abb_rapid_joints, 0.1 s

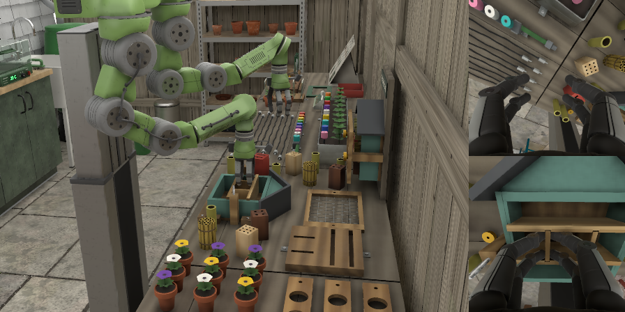R joints -48 -26 71 56 136 126 -87, 330 90 77, -1 1 -100, 3 -100 -1, 3, tips 19 -7 147, 18 11 146, -18 10 146, -18 -9 146. L joints 41 -15 92 35 121 146 -162, 401 479 211, 0 0 -100, 47 -88 0, 56, tips 18 36 147, 18 -36 146, -18 -36 146, -18 36 146. Torso joints 813. Base. Camera 609 -1493 771, -18 92 -35, 98 18 -3
T_ROB_R: MoveAbsJ [-48.5,-25.6,70.6,56.2,136.4,126.0,-87.4], vmax, fine, tool0;
T_ROB_R: g_MoveTo 2.6;
T_ROB_R: Set_thumb [18.8,-7.1,146.9];
T_ROB_R: Set_index [18.4,11.5,146.3];
T_ROB_R: Set_middle [-18.4,9.8,146.4];
T_ROB_R: Set_ring [-18.4,-9.1,145.8];
T_ROB_L: MoveAbsJ [41.3,-15.0,91.8,35.1,121.5,146.1,-162.0], vmax, fine, tool0;
T_ROB_L: g_MoveTo 56.0;
T_ROB_L: Set_thumb [18.4,36.4,146.8];
T_ROB_L: Set_index [18.4,-35.6,146.5];
T_ROB_L: Set_middle [-18.4,-35.6,146.5];
T_ROB_L: Set_ring [-18.4,35.7,146.5];
Set_torso [813.4];
Set_base [0.0,0.0,0.0];

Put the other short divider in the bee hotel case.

T_ROB_R: MoveAbsJ [-48.4,-25.5,70.6,56.2,136.6,126.0,-87.5], vmax, fine, tool0;
T_ROB_R: g_MoveTo 1.9;
T_ROB_R: Set_thumb [18.8,-8.1,146.9];
T_ROB_R: Set_ring [-18.4,-9.2,145.9];
T_ROB_L: g_MoveTo 57.8;
T_ROB_L: Set_thumb [18.4,37.3,146.8];
T_ROB_L: Set_index [18.4,-35.7,146.7];
T_ROB_L: Set_middle [-18.4,-35.7,146.7];
T_ROB_L: Set_ring [-18.4,35.8,146.7];
Set_base [0.1,0.0,0.0];
